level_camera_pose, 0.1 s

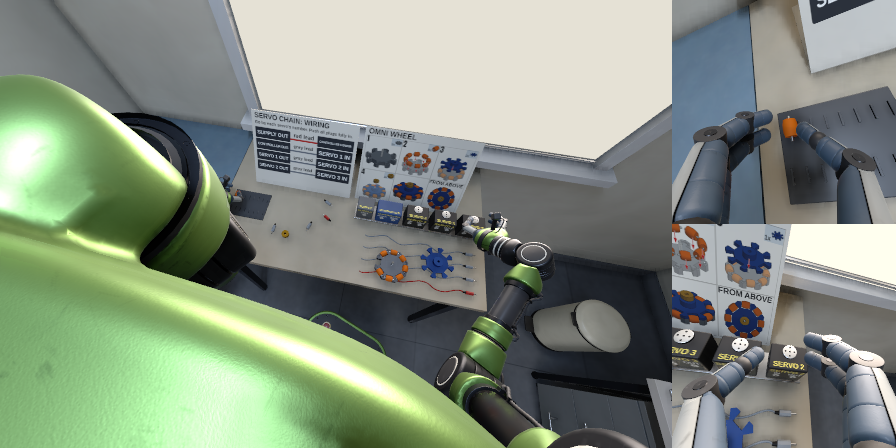R 476 742 379, 24 53 81, 95 -28 -10, 43, tips 0 -30 145, 12 29 147, -12 29 147. L -422 879 582, 4 73 69, 85 33 -40, 26, tips 0 22 145, 12 -21 146, -12 -21 147. Base. Camera 939, 0 90 44, 100 0 0
R619685345524553581595472490043t500500500i500500500m500500500 L395720396504573569585533460026t500500500i500500500m500500500 B500500500

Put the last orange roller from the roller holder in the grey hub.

L395720396504573568585533459025t500499500
